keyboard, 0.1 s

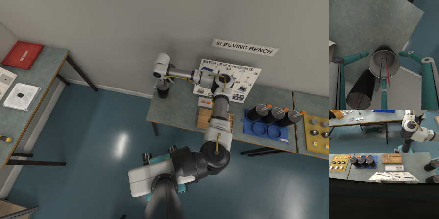R -17 1027 587, 0 100 -1, -96 0 28, 105, tips 0 -59 199, 51 29 199, -50 29 199. Base. Camera 1158, 0 93 36, 100 0 0

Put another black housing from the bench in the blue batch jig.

> f1 x8 thumb 0 -8 0 index 11 6 0 middle -11 7 1
